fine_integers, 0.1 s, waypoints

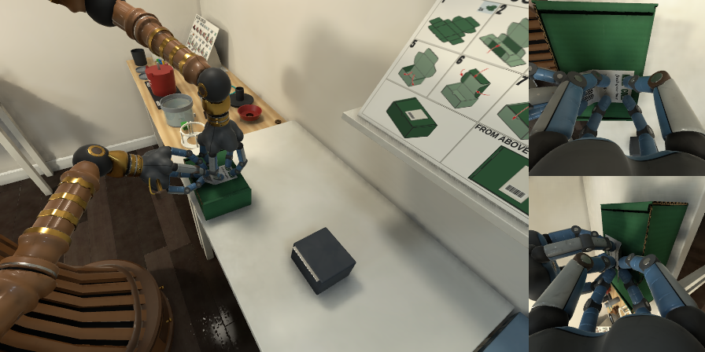R 580 -7 103, 87 -1 -50, -34 71 -61, 14, tips 0 -17 179, 16 1 178, 1 17 178, -17 1 179. L 655 -9 95, 1 0 -100, 71 71 1, 39, tips 0 29 178, 30 0 179, 0 -30 179, -29 0 178. Base. Camera 473 -594 651, 36 62 -70, 88 -47 3
57993,-713,10344,-7994,19727,-4775,1411,0,-1719,17852,1617,150,17843,74,1653,17798,-1709,70,17932,65478,-923,9496,12016,28937,50,3898,0,2879,17834,3016,9,17882,1,-2980,17882,-2883,48,17844,0,0,0

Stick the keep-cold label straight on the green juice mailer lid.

57888,-669,10162,-7977,19686,-4821,2021,0,-1771,17854,2035,-103,17847,-143,2272,17857,-1753,18,17948,65414,-845,8718,11956,29044,-117,4728,0,3678,18233,3020,-33,17910,-27,-3066,17897,-3488,43,18137,81,-38,-6
